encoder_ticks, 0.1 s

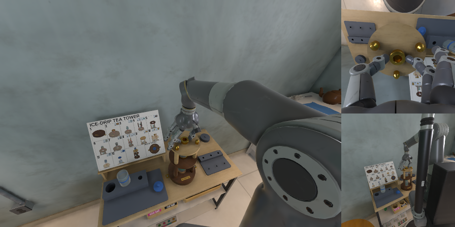R joints -1 2 17 106 -24 85 -122, 474 145 332, -1 3 -100, -43 90 3, 42, tips 0 -35 175, 30 94 176, 0 30 178, -30 95 176. Torso joints 645. Base. Camera 27 167 811, 81 9 -58, 12 -99 0
2031,2073,2243,3259,1780,3014,660,42,0,-35,175,30,94,176,0,30,178,-30,95,176,645,0,0,2048

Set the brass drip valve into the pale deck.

2032,2074,2243,3259,1782,3013,659,57,0,-44,175,30,103,172,0,40,178,-30,103,172,645,0,0,2048
